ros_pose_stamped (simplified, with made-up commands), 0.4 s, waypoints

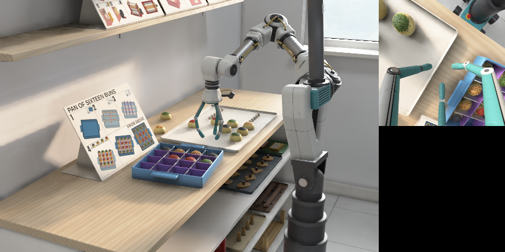R 460 -56 70, 0 0 -100, -14 99 0, 56, tips 0 -34 200, 30 17 199, -30 18 200. Base. Camera -609 1709 821, 53 -79 -33, -83 -55 0
pose: {position: {x: 0.4596, y: -0.0555, z: 0.0702}, orientation: {x: -0.068, y: 0.998, z: 0.002, w: 0.002}}
gripper: {position: 0.0556}
thumb: {thumb_x: 0.0000, thumb_y: -0.0340, thumb_z: 0.1996}
index: {index_x: 0.0296, index_y: 0.0167, index_z: 0.1989}
middle: {middle_x: -0.0299, middle_y: 0.0176, middle_z: 0.1999}
base: {forward: 0.0000, left: 0.0000, turn_left: 0.000}

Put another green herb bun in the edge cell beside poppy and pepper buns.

pose: {position: {x: 0.4278, y: -0.2078, z: 0.0643}, orientation: {x: -0.120, y: 0.993, z: -0.003, w: -0.002}}
gripper: {position: 0.0551}
thumb: {thumb_x: 0.0000, thumb_y: -0.0338, thumb_z: 0.1996}
index: {index_x: 0.0290, index_y: 0.0169, index_z: 0.1989}
middle: {middle_x: -0.0295, middle_y: 0.0176, middle_z: 0.1999}
base: {forward: -0.0001, left: 0.0001, turn_left: 0.000}
